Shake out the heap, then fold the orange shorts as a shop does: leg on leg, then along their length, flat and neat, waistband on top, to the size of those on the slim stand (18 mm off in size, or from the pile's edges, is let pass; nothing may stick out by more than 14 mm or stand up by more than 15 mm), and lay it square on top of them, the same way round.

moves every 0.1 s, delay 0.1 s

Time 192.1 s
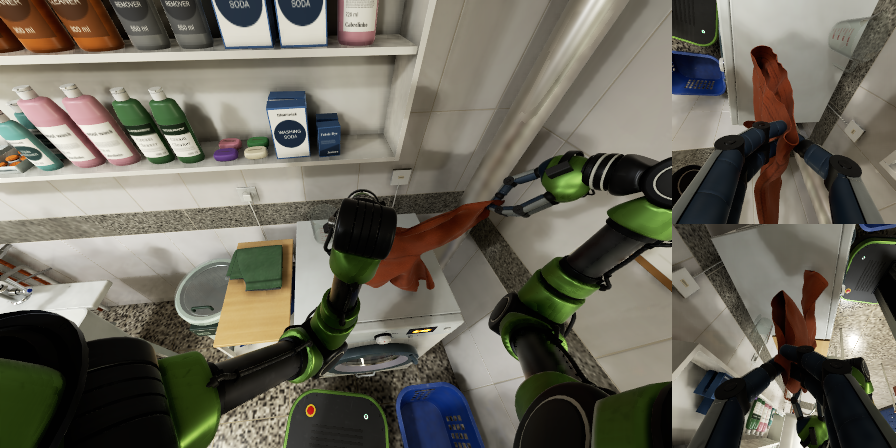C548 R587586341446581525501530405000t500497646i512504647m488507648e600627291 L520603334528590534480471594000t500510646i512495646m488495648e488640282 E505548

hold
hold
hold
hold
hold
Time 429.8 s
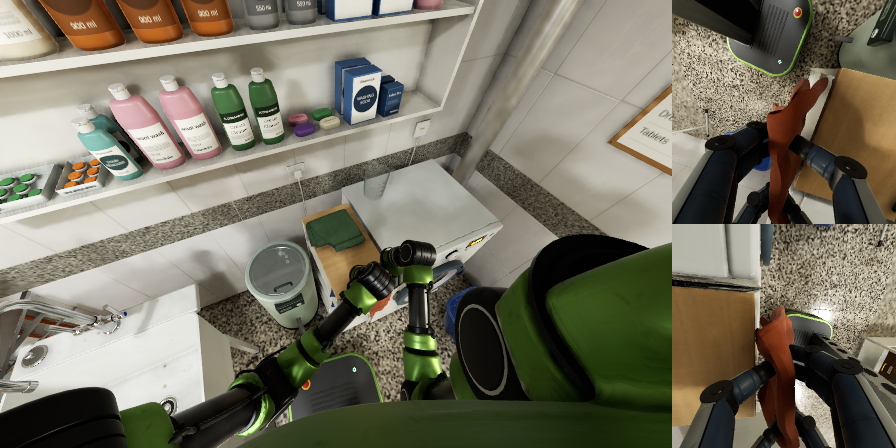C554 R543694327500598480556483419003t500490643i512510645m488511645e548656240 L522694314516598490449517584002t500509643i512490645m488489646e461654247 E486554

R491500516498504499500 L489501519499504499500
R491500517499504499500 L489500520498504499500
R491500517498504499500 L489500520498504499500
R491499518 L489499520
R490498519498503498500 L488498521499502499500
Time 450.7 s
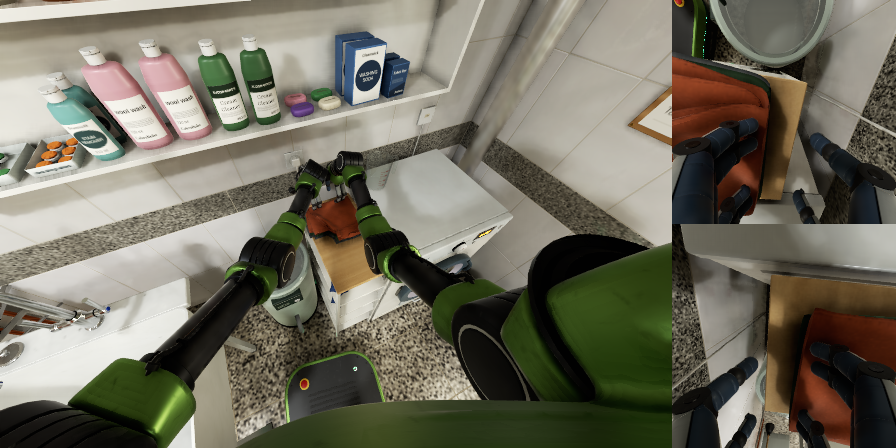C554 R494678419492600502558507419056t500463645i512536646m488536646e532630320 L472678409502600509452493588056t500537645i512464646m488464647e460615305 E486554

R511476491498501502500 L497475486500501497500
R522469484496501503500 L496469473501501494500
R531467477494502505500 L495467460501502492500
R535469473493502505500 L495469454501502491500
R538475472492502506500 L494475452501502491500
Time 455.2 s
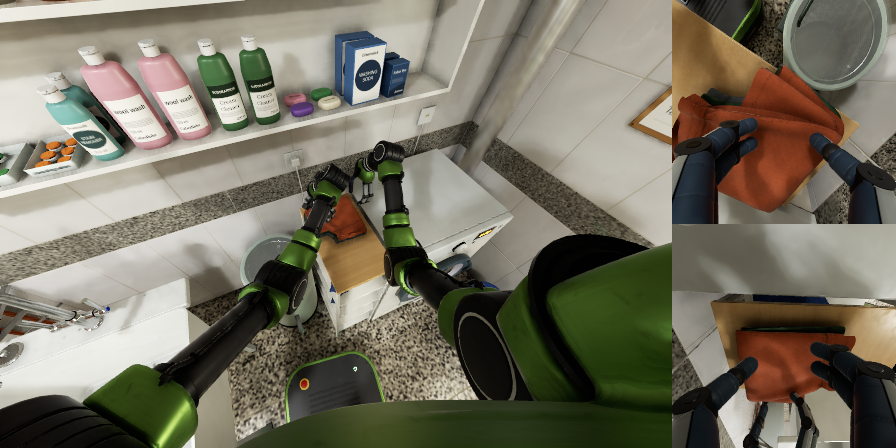C554 R518664403480597487554500416057t500463645i512537646m488536646e545637313 L482673386499600501421499562056t500537645i512463647m488464647e467625294 E486554

R499499499 L500518497
L499514499
L499507499
L499493499
L501480497
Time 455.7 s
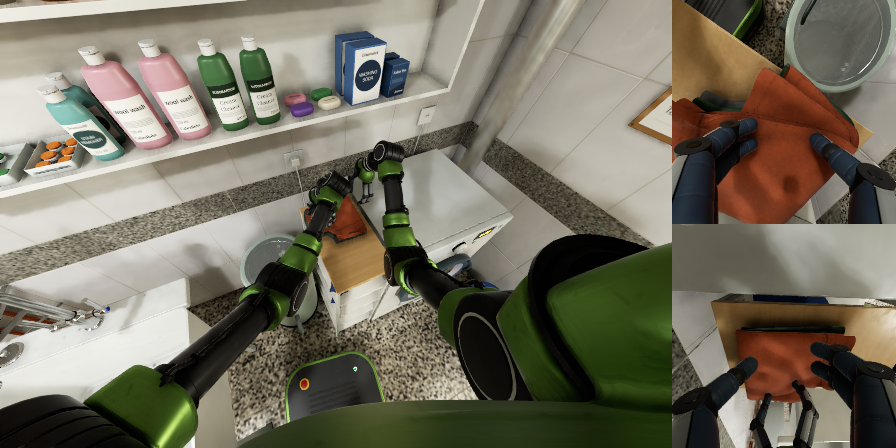C554 R518664403480597487554500416057t500463645i512537646m488536646e545637314 L483679386499600500421499561056t500537645i512464647m488464647e467626293 E486554

L508476491t500501500i500501499
L516480484501500501500
L516496483
L511511488
L504519494
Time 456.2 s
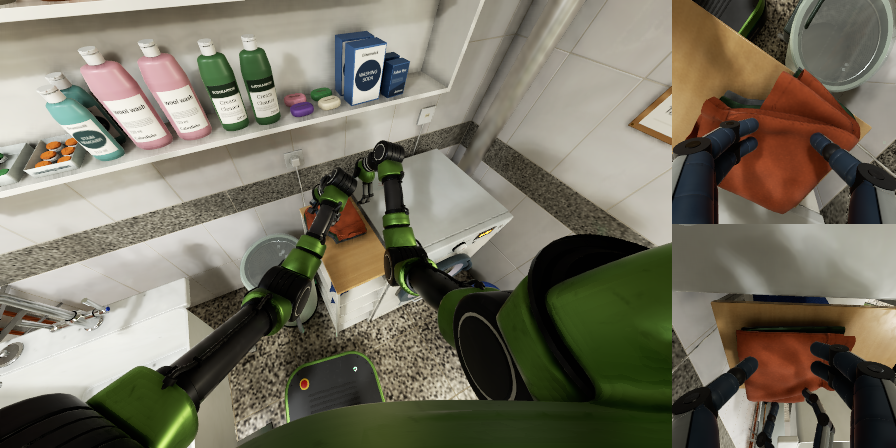C554 R517663403480597487554500416057t500463645i512537646m488536646e544637314 L487674382498600501421498561056t500537645i512465646m488464647e469628290 E486554

L501519497
L499514498i500499501
L499507498501500500500
L499492499501501501500
L502478497502502502500
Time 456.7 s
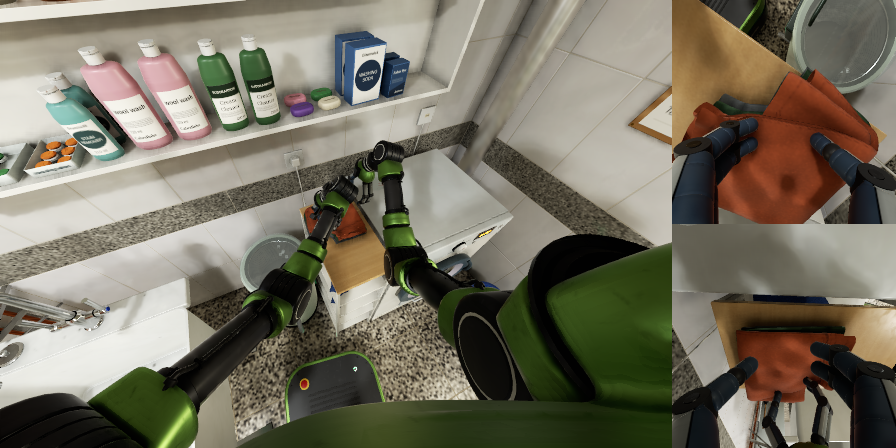C554 R517664403480597487554500416057t500463645i512537646m488536646e545637313 L488679381498600502421498561056t500537645i512464647m488464647e469629290 E486554

L510474490502504503500
L518479483503505503500
L517498483503506504500
L512514488504506504500
L505522494
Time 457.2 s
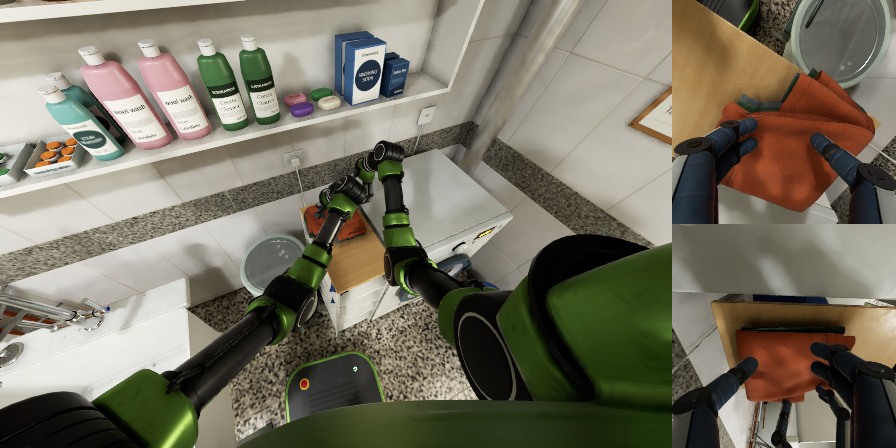C554 R517663403480597487554500416057t500463645i512537646m488536646e544637314 L492674378494600505425492566056t500537645i512464647m488464647e471632286 E486554

L502521497
L500515499
hold
L500491499500503500500
L501477498500507500500
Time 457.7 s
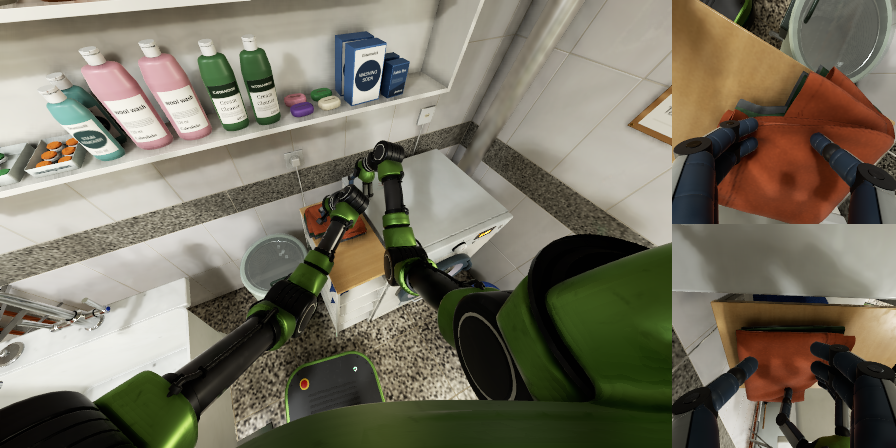C554 R517663403480597487554500416057t500463645i512537646m488536646e545637314 L493679377493600507427490567056t500537645i512464647m488464647e471633285 E486554

L507474490500513500500
L512480481501518500500
L513499480501521500500
L510513486501520500500
L505516494500515500500
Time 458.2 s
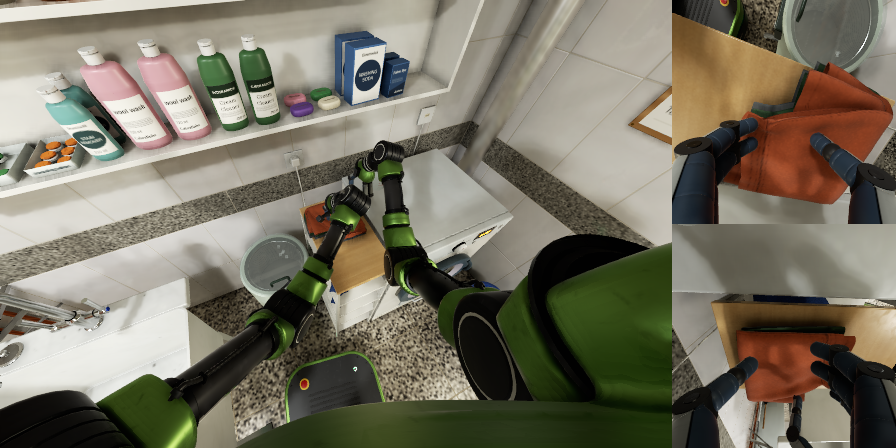C554 R517663403480597487554500416057t500463645i512537646m488536646e544637313 L497674373494599509441490580056t500537645i512464647m488464647e471636280 E486554

hold
L500505500
hold
hold
hold
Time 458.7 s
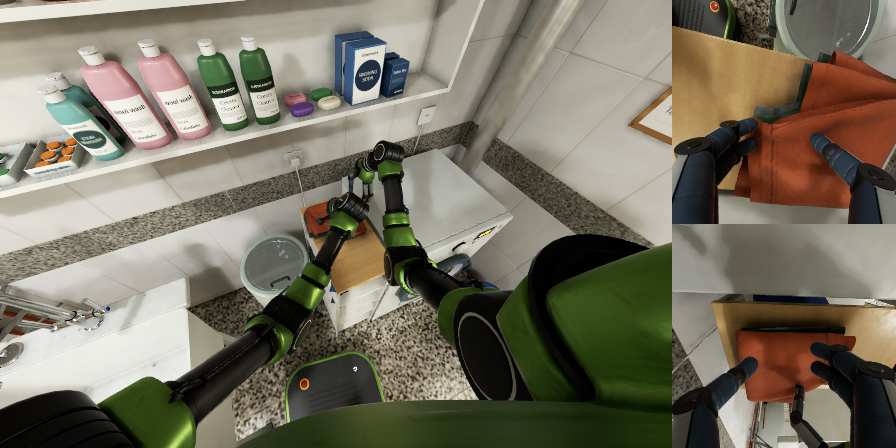C554 R517664403480597487554500416057t500463645i512537646m488536646e544637313 L498678373495599509449490586056t500537645i512464647m488464647e469639277 E486554

hold
hold
L499500500
hold
hold
hold
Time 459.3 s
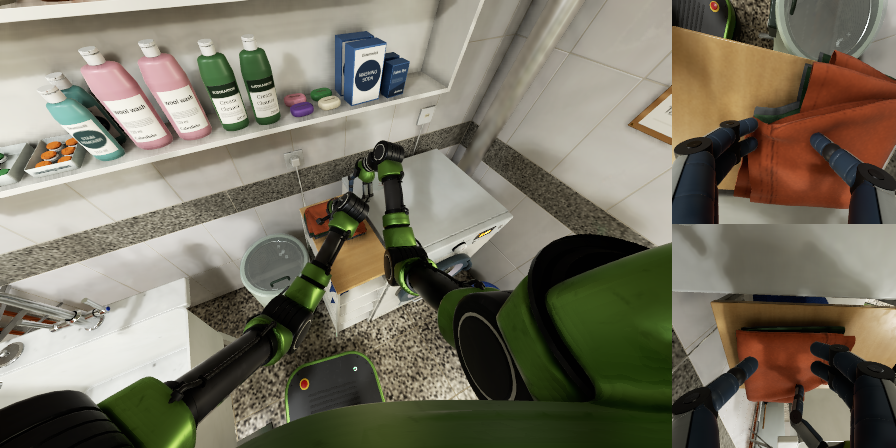C554 R517664403480597487554500416057t500463645i512537646m488536646e544637314 L498678373495599509449490586056t500537645i512464647m488464647e469639277 E486554

L500504499
L500508499
L499510499
L499506499
L499493499
L497480499i500501499
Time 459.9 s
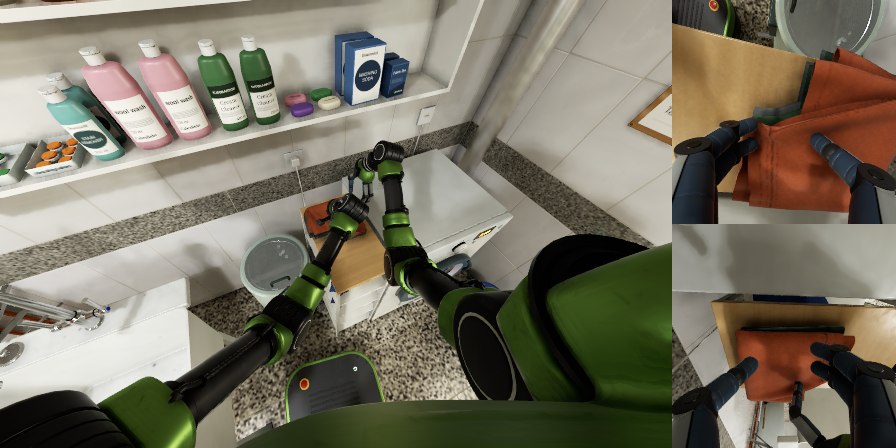C554 R517663403480597487554500416057t500463645i512537646m488536646e544637314 L498679373495600509449490586056t500537645i512464647m488465646e469639278 E486554

L490468500501501496500
L481461500501503491500
L466463497502505486500
L451470494502506484500
L441479491502506483500
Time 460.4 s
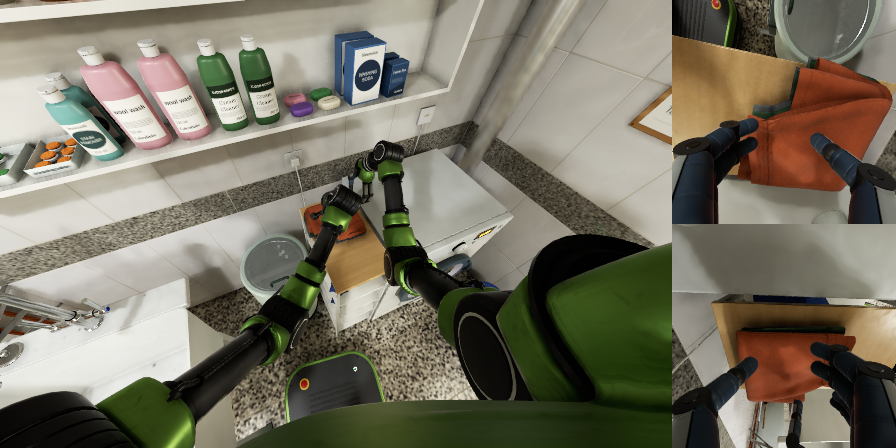C554 R517664403480597487554500416057t500463645i512537646m488536646e544637313 L492668373505599510451494587056t500537645i512465646m488464647e463641276 E486554

L439486490501505484500i500499501
L454492492
L473496494500502493500
hold
L497499498500500499500
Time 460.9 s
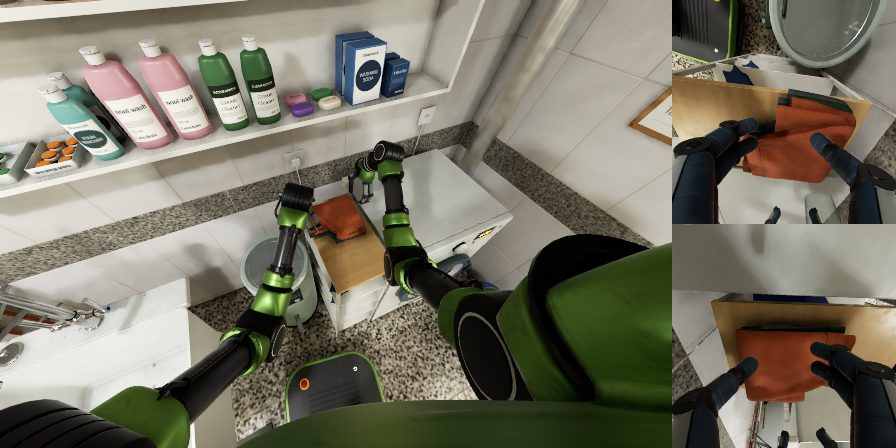C554 R518664403480597487554500416057t500463645i512537646m488536646e545637314 L475664370521597511455500589057t500537645i512463647m488464647e453646272 E486554

hold
hold
L487504497503500495500
L476508494505500490500
L465511491507500485500
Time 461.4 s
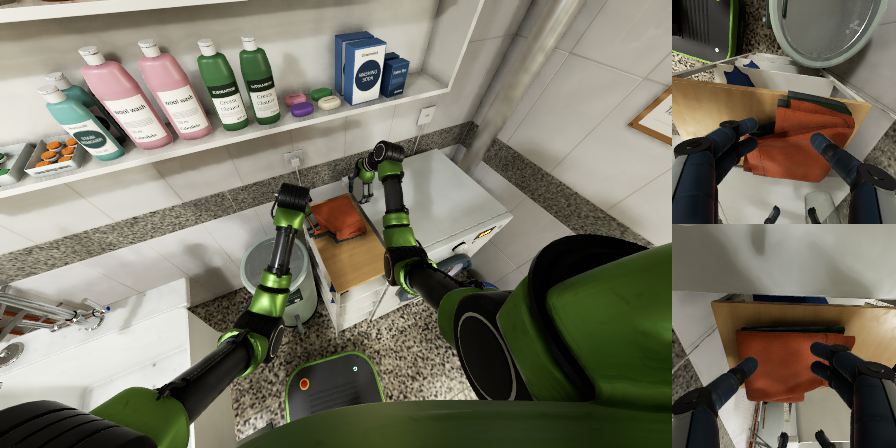C554 R518664403480597487554500416057t500463645i512537646m488536646e544637314 L473664370524596512455500589057t500537645i512463647m488464647e451647270 E486554

L463512491508500483500
L468519493509500482500
L475527497509500482500
L481534499509501482500
L484537501509501482500
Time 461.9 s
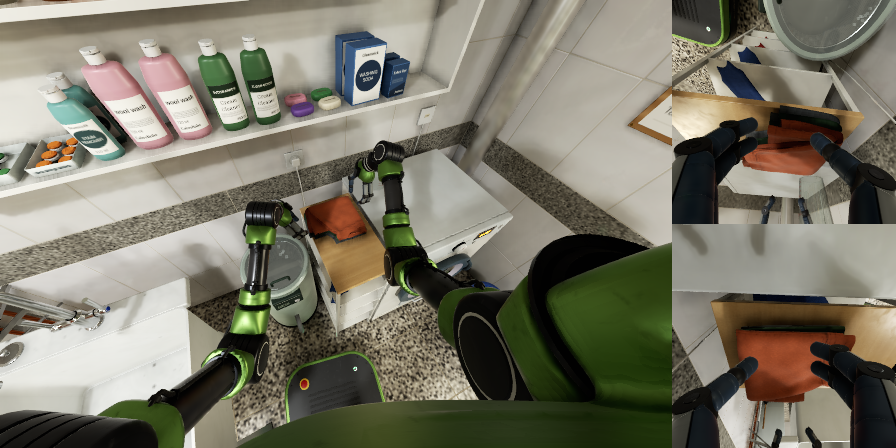C554 R518663403480597487554500416057t500463645i512537646m488536646e545637314 L463670368542588520456501590057t500537645i512463647m488464647e444652260 E486554

L484539501509501482500
L485537501508500483500
L489528500506500487500
hold
L497506499
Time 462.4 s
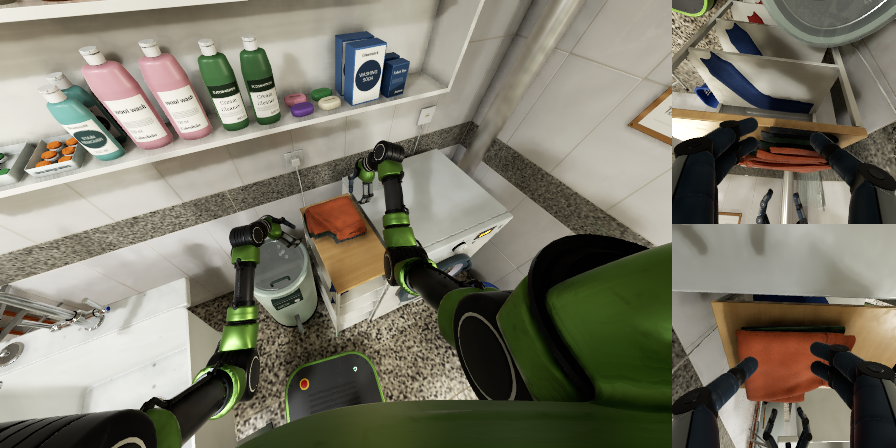C554 R518663403480597487554500416057t500463645i512537646m488536646e545637314 L457684369562573529457501590057t500537645i512463647m488464647e440654252 E486554

hold
hold
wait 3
L501499499
hold
hold
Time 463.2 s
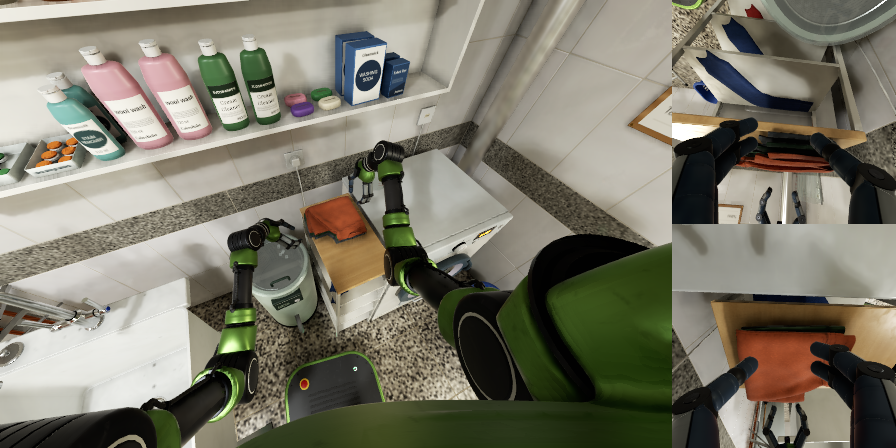C554 R518663403480597487554500416057t500463645i512537646m488536646e545637314 L457685369563572529457501590057t500537645i512463647m488464647e440654251 E486554

hold
hold
L504490500499499506500
L507480502497499512500
L511472503495498518500
L512469504494497520500
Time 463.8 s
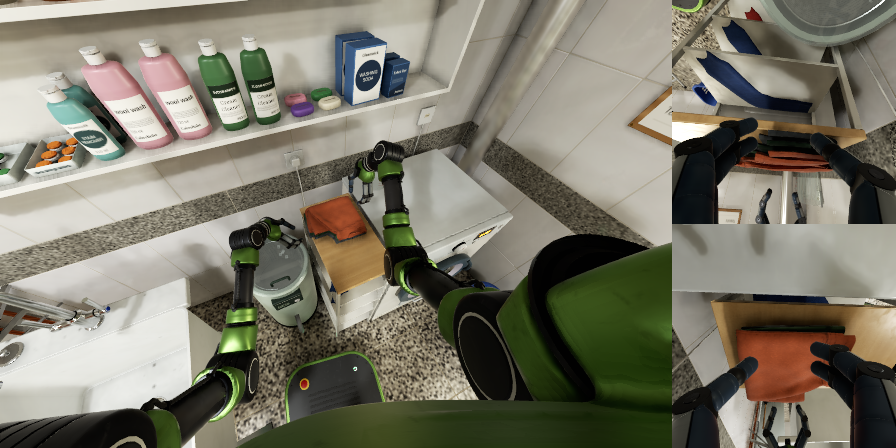C554 R518663403480597487554500416057t500463645i512537646m488536646e545637314 L458682370558576528456499590057t500537645i512463647m488464647e441654253 E486554

L512468504493497521500
L512468505493497521500
L515475508494497521500
L518485512494496520500
L521492516494496520500
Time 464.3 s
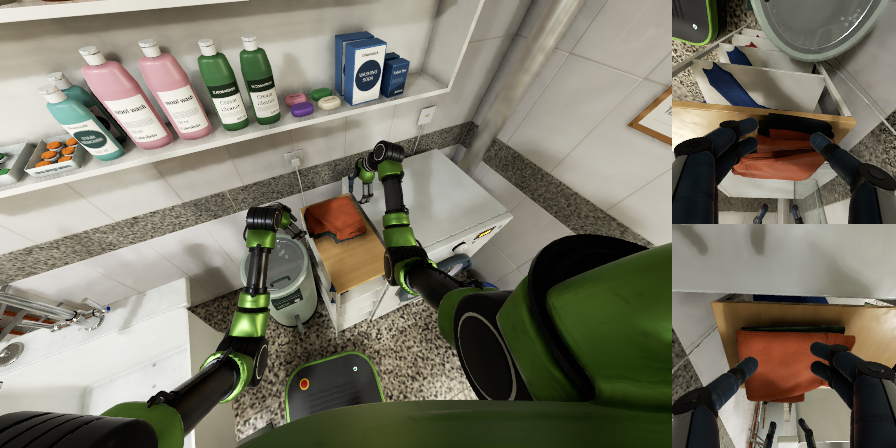C554 R518664403480597487554500416057t500463645i512537646m488536646e545637314 L462672372534591523454495589057t500537645i512463647m488464647e446650263 E486554

L522496518494496519500
L523497519494496519500
L523497519495495519500
L523497518495495519500
L522500517495496519500
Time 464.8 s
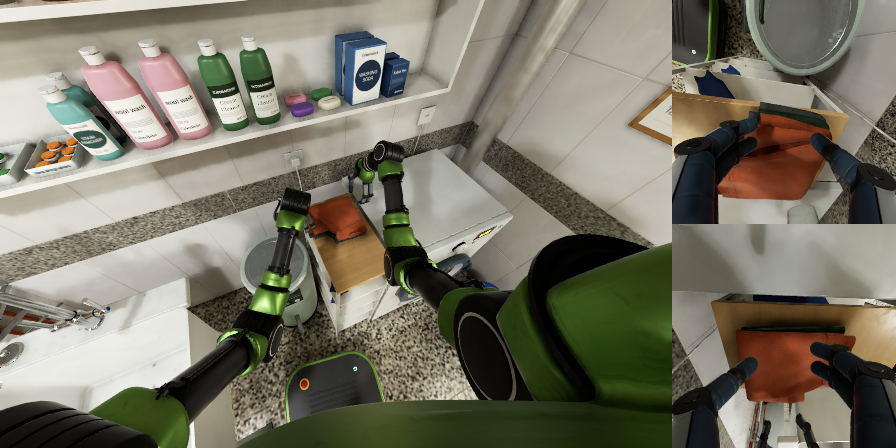C554 R518664403480597487554500416057t500463645i512537646m488536646e545637314 L470671379508598516451490586057t500537645i512463647m488464647e455643276 E486554

L516513512496497514500
L509526506
L503530501
L500526499
L499517499
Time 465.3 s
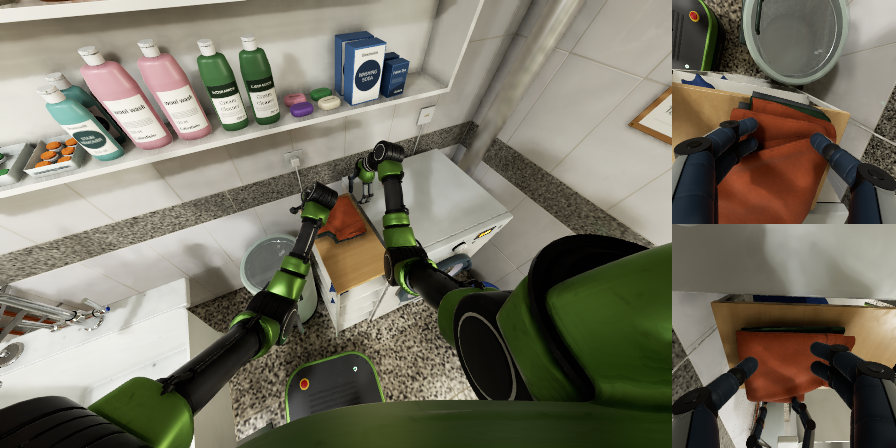C554 R517664403480597487553500416057t500463645i512537646m488536646e544637313 L474678383493599511449487585057t500537645i512463647m488464647e460639280 E486554

L500511499
hold
L499507499
L498494499500497500500
L498480500499493499500m500498501
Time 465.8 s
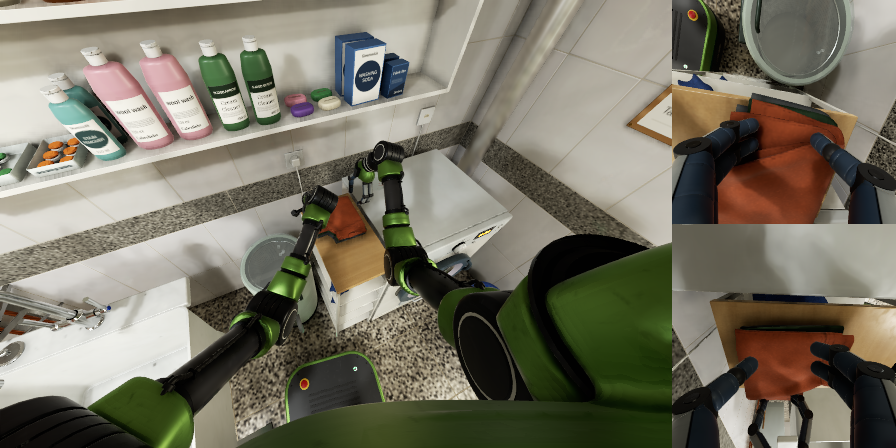C554 R517663404480597487554500416057t500463645i512537646m488536646e544637315 L475679384493599511450487585055t500537645i512465646m488465646e460639282 E486554

L500473507498487498500
L503473516497483496500
L506483522496480496500
L506495523495478495500m500501500
L503507517495479496500
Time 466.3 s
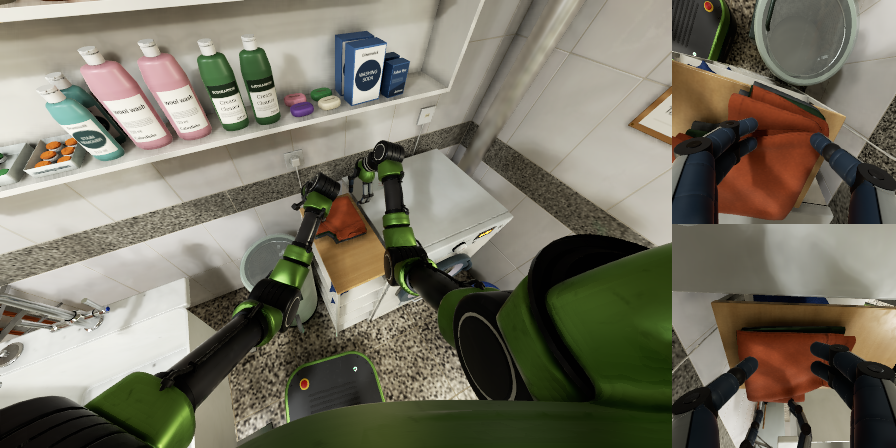C554 R518663403480597487553500416057t500463645i512537646m488536646e545637314 L476672388496600506434493575057t500537645i512464647m488464647e464629291 E486554

L500516508495482496500
R499499499 L498519501497487497500
L498518498
L499513498
L499510498
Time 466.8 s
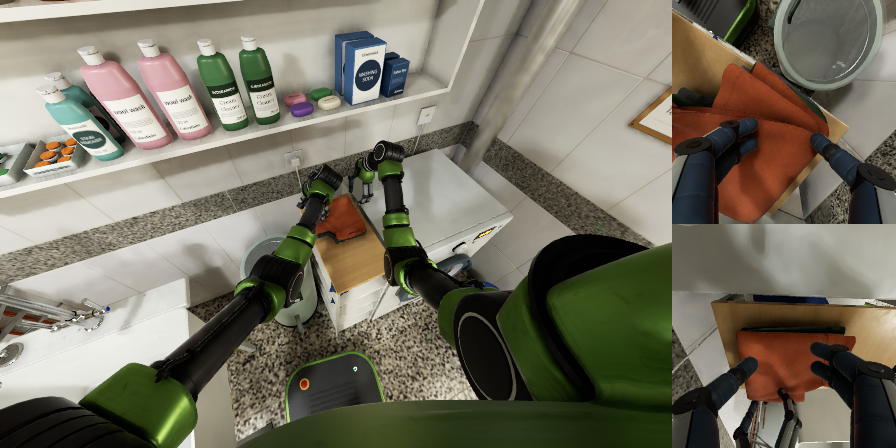C554 R518663403480597487554500416057t500463645i512537646m488536646e545637313 L476678391499600500421499561056t500537645i512464647m488464647e465623297 E486554

hold
L499503499
L499493499m500499500
L500483497500499500500
L507478489500497501500i500500499
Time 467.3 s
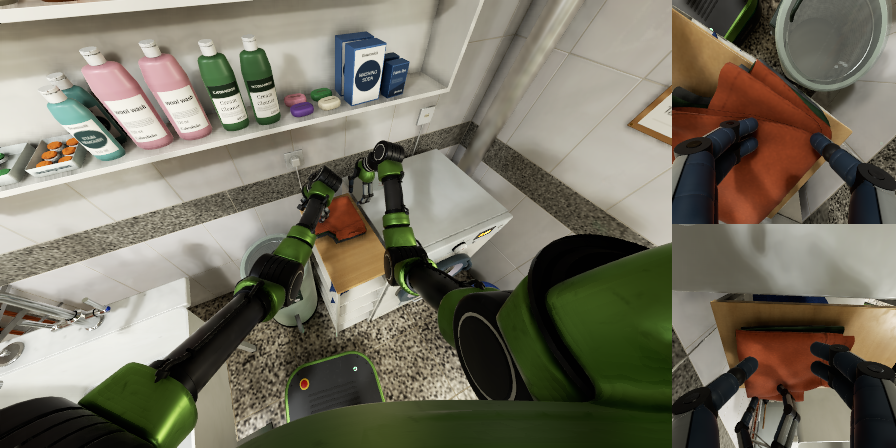C554 R518663403480597487554500416057t500463645i512537646m488536646e545637314 L476679391500600500420500561056t500537645i512464647m488464647e464623297 E486554

L514480481500495501500
L514494481500494500500
L509507486500495500500
L503516493i500500501
L500518497
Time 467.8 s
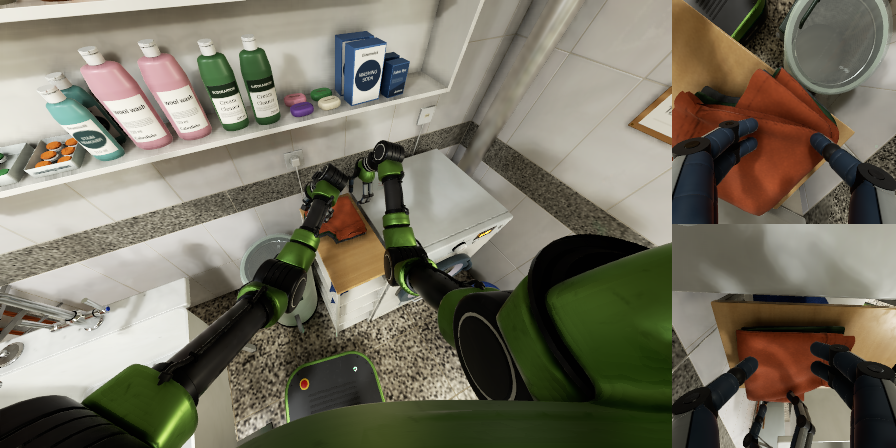C554 R517663403480597487554500416057t500463645i512537646m488536646e544637314 L480675387500600501417499556056t500537645i512464646m488464647e466625295 E486554

L499514499
L499510499
hold
L499502498m500501500
L499493498
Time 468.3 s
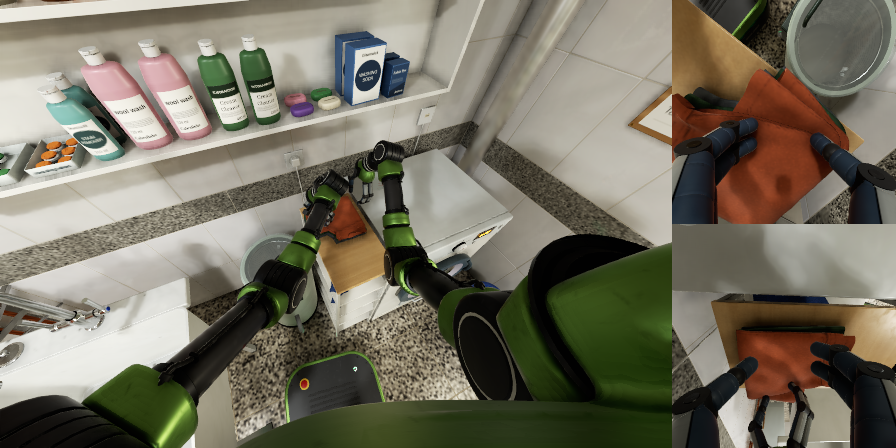C554 R518663403480597487554500416057t500463645i512537646m488536646e545637314 L480679387500600500417500555056t500537645i512464647m488464646e466625295 E486554

L500483497
L508478491
L515480484501500501500
L516494483
L511508488
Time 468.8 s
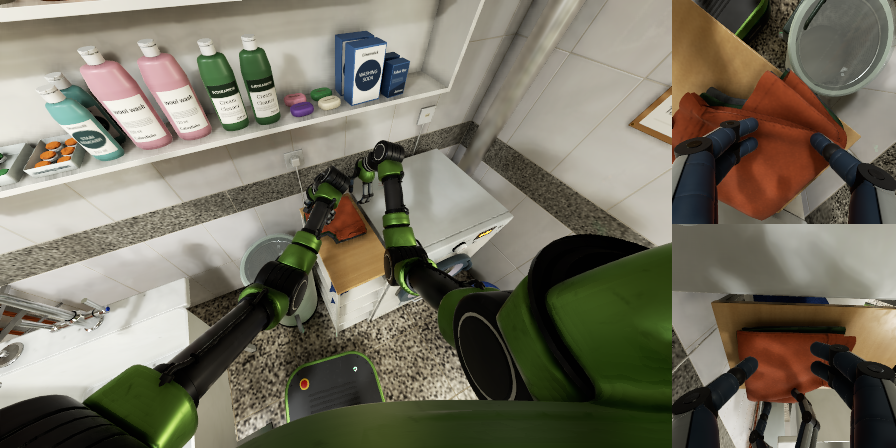C554 R518664403480597487554500416057t500463645i512537646m488536646e545637313 L483674384499600501417499555056t500537645i512464647m488464646e468627292 E486554

L504516494
L500518498
L499514499
L499510499
hold
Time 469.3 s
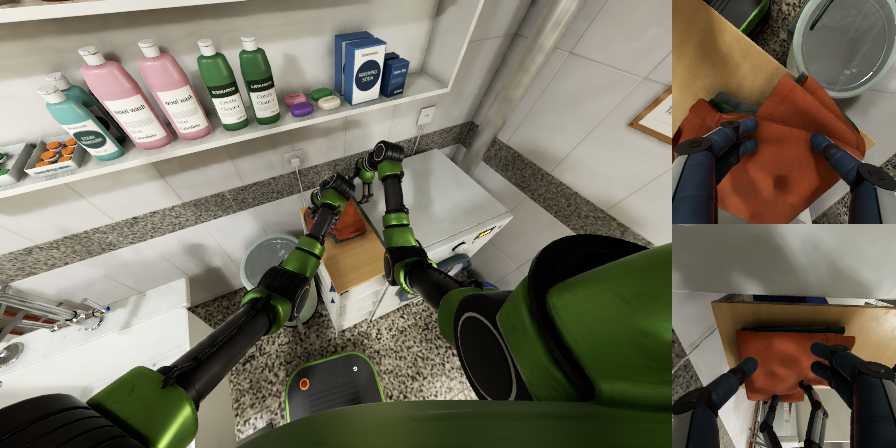C554 R517664403480597487554500416057t500463645i512537646m488536646e544637313 L485679382499600501417499555056t500537645i512464647m488464646e468628291 E486554

L499504498
Lm500499501
Lt500499500
hold
L499503498
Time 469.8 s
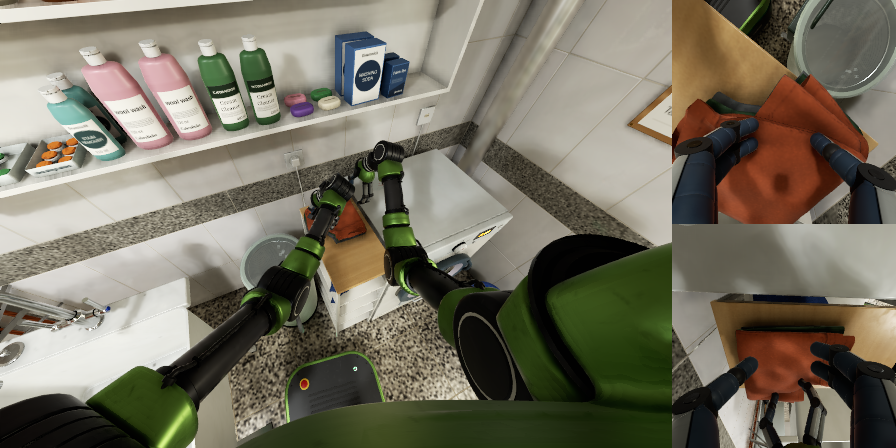C554 R517663403480597487554500416057t500463645i512537646m488536646e544637314 L485680383499600501417499555056t500537645i512465647m488465646e468628292 E486554

hold
Li500499499m500499501
L499501498
L499492498
L501481497501500502500i500499500
L509476490502500504500
L517479483503500505500i500500501
L516495482503500505500
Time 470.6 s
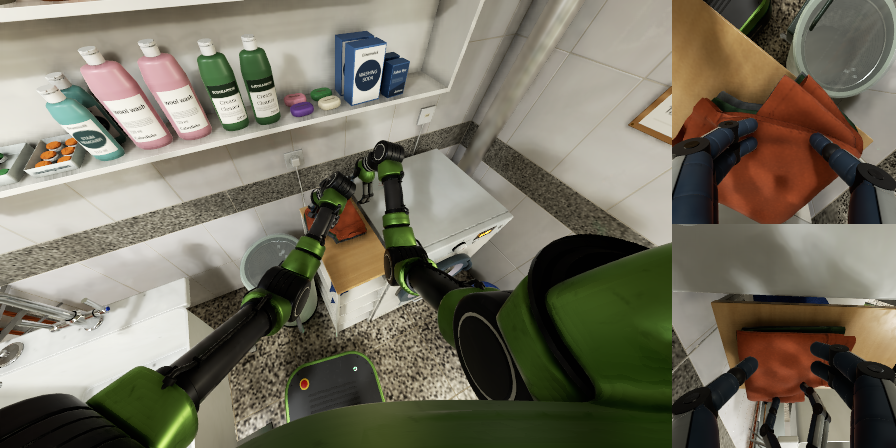C554 R518664403480597487554500416057t500463645i512537646m488536646e545637313 L486676382498600501417498555056t500537645i512464646m488463647e469628291 E486554

L511512487503500504500
L504520494
L500521498m500501500
L499515499
L499511499
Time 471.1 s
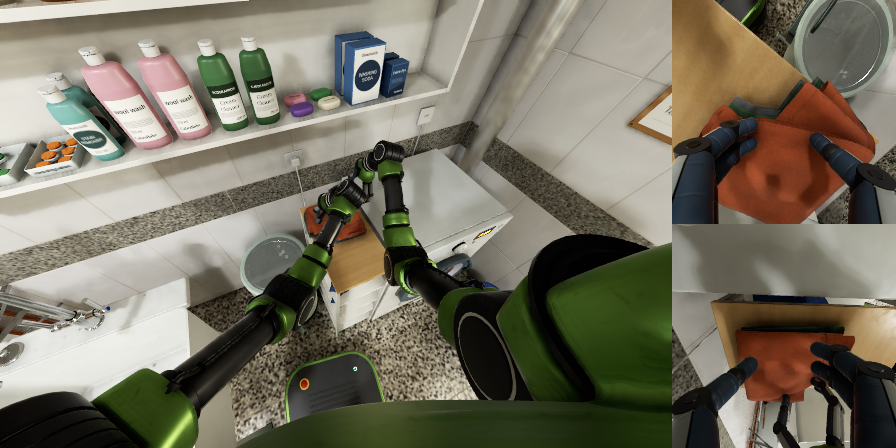C554 R517663403480597487554500416057t500463645i512537646m488536646e544637314 L490679378493600505417492555056t500537645i512464647m488463647e471630287 E486554

Lm500501500
L499504498
L499492499
L498479499t500501500
L493474498502504498500
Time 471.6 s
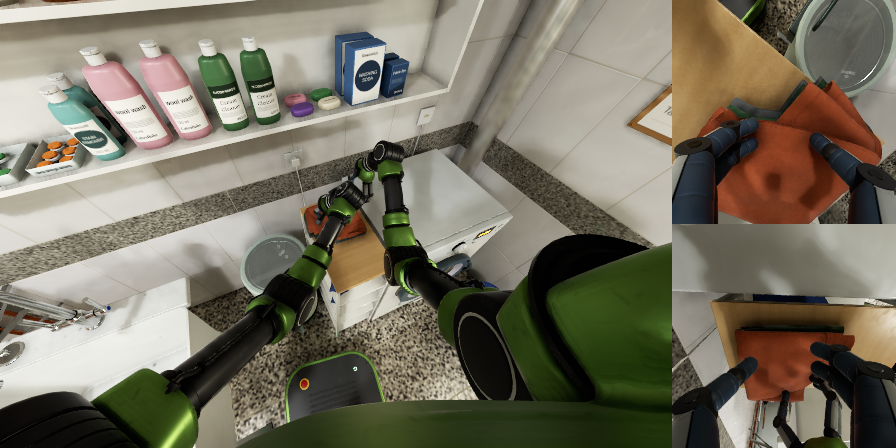C554 R517664403480597487554500416057t500463645i512537646m488536646e544637314 L490679378494600504417492555055t500537645i512465647m488464646e471630288 E486554

L488474496505509494500
L483480494507513491500
L481484493508515489500
L480485494508516489500
L479487495508516489500
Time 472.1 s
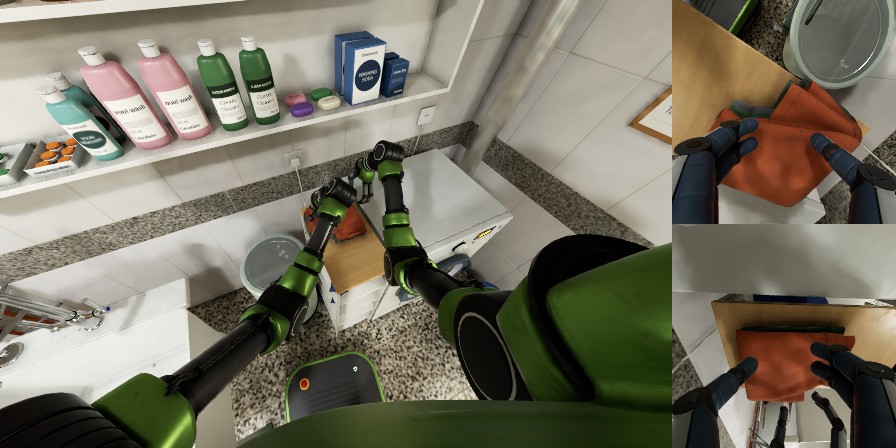C554 R517663403480597487554500416057t500463645i512537646m488536646e544637314 L485671377503599512424495565056t500537645i512464647m488464647e464638280 E486554

L473492493508516488500
L466497490508516486500
L459501487508516485500
L456502485509515484500
L455503485509515484500
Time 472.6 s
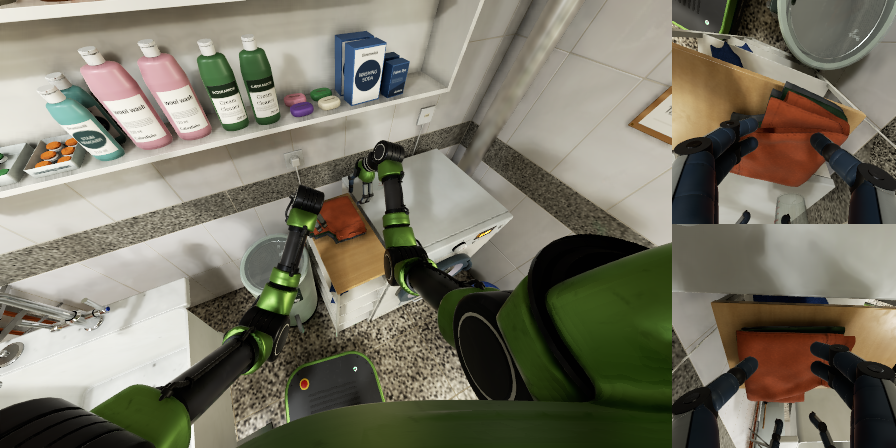C554 R517663403480597487554500416057t500463645i512537646m488536646e544637314 L475669374523595519439499579056t500537645i512464647m488464647e452647269 E486554

L457505486509514484500
L465513489509512484500
L474521492508508484500
L482529494508505484500
L486532496508504484500
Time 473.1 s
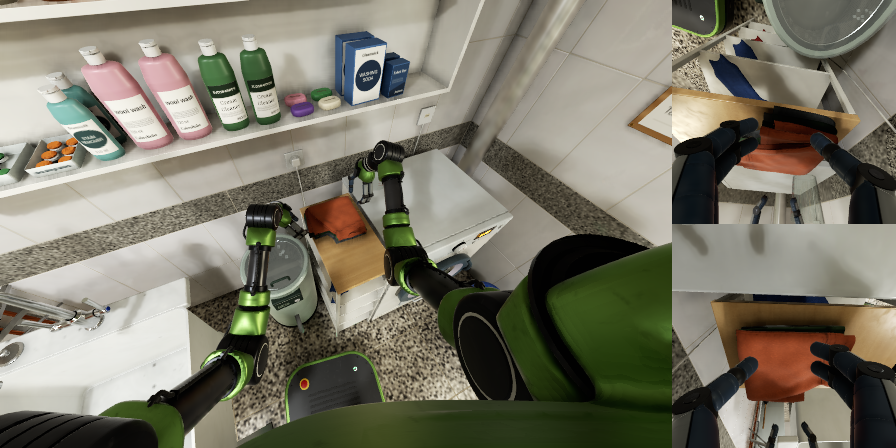C554 R518663403480597487554500416057t500463645i512537646m488536646e545637314 L462673370546586524453501588056t500537645i512464647m488464647e443652258 E486554

L487533496508503484500
L488532497508503485500
L490523497506502489500
L494513498
hold
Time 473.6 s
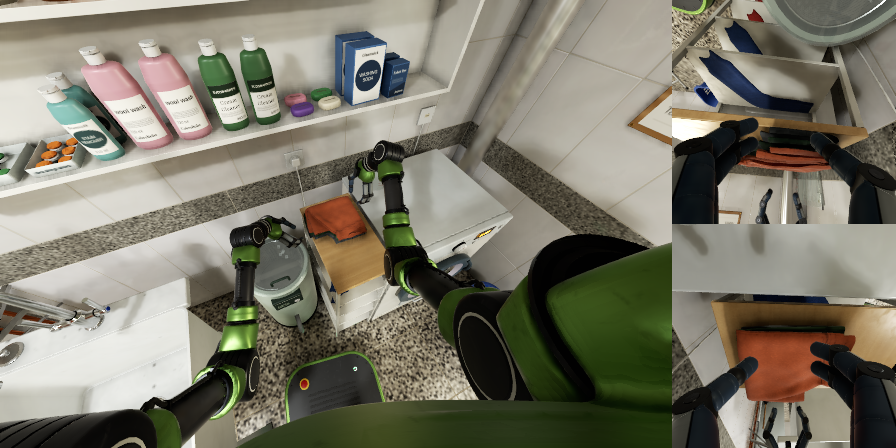C554 R518663403480597487554500416057t500463645i512537646m488536646e545637314 L457684369562573529457501590056t500537645i512464647m488464647e440654252 E486554

hold
hold
hold
L504500487
L509500475
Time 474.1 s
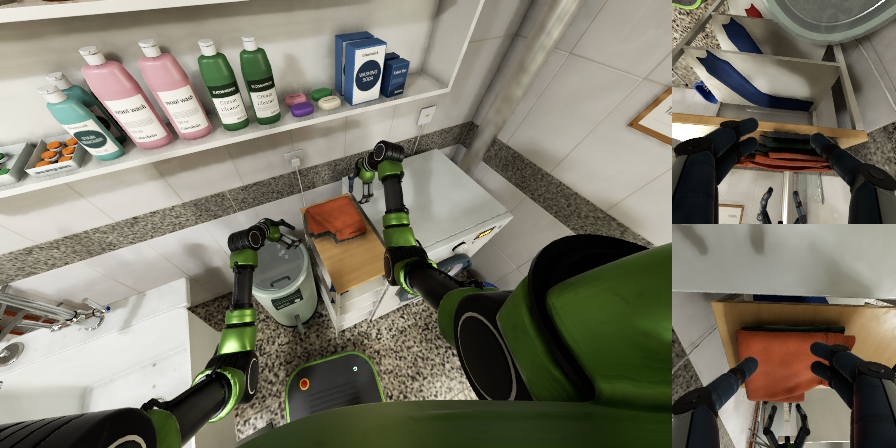C554 R518663403480597487554500416057t500463645i512537646m488536646e545637314 L457685369563572529457500590056t500537645i512464647m488464647e440654251 E486554

L513500464
L515500459
L515500458
L514500460
L510500471
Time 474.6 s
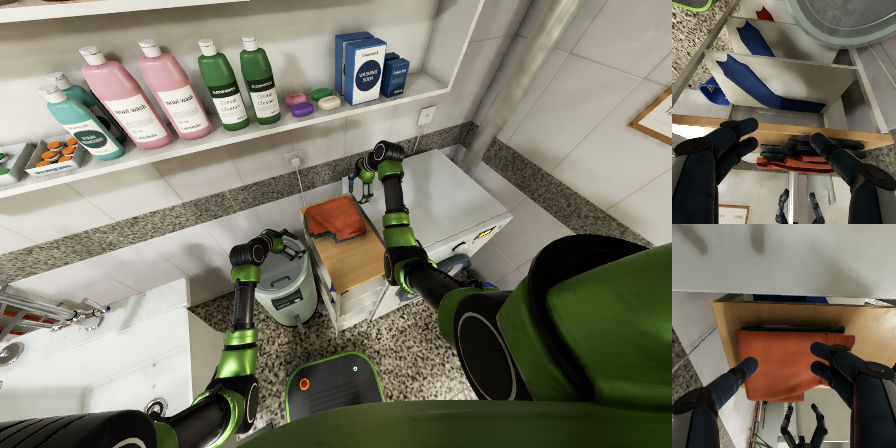C554 R518663403480597487554500416057t500463645i512537646m488536646e545637314 L462686356563572530457500590056t500537645i512464647m488464647e442657240 E486554

L506500483
hold
hold
hold
R507495494501499501500t500495500i500504500m500504500 L500492493500499503500t500504500i500496500m500495500
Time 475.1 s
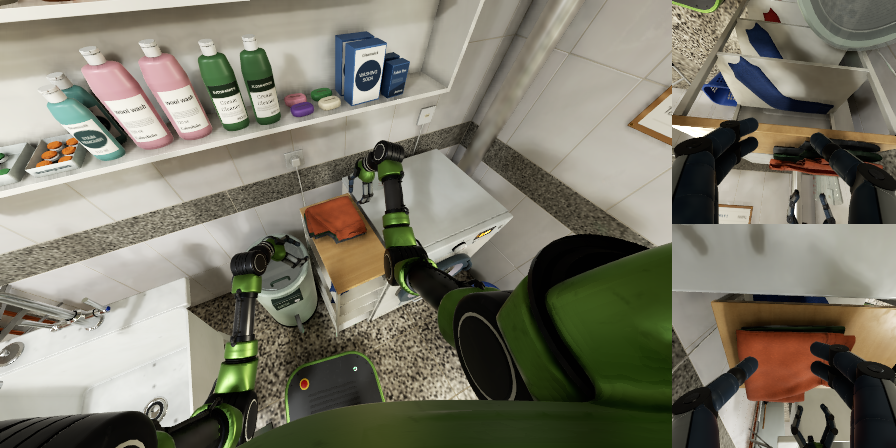C554 R518664403480597487554500416057t500463645i512537646m488536646e545637314 L464686351563572529457500590056t500537645i512464647m488464647e442657233 E486554

R514491490502498501500t500487500i500512500m500512500 L499484488499498506500t500512500i500487500m500487500
R520488485503498502500t500479500i500520500m500520500 L499477484499498509500t500520500i500480500m500479500
R522487484503497502500t500475500i500526500m500526500 L499474483498498510500t500525500i500474500m500474500
R522486484503497502500t500474500i500523501m500523501 L500473483498499511500t500527500i500473500m500473500
R523487484503497502500t500484500 L500473483498498511500i500481499m500481499
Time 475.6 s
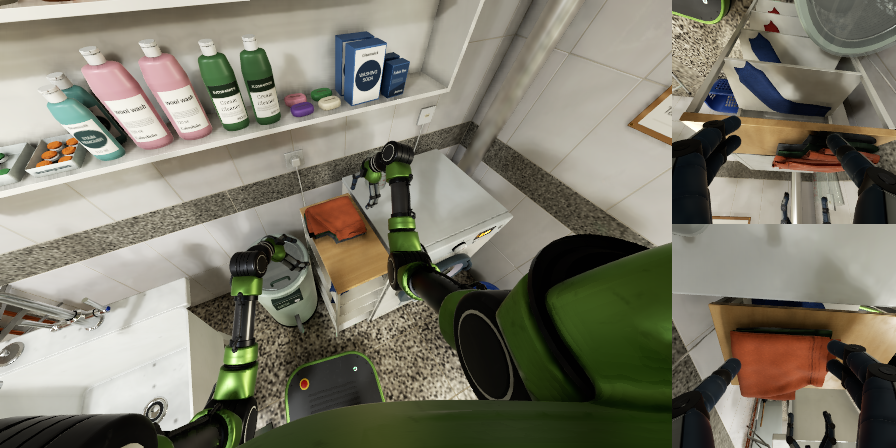C554 R523660400478597489555503417103t500439646i512559647m488559647e547639312 L464680346556578530456498590102t500560646i512441648m488441648e443657230 E486554

R522486484503497502500t500490499i500511499m500511499 L499473483498498511500i500490499
R523486484503498502500t500496500 L499474482499498511500
R522486483503497502500 L499473482498499511500
R523486483503497502500 L500474482498499511500
R523487482503497502500 L500474482499498510500
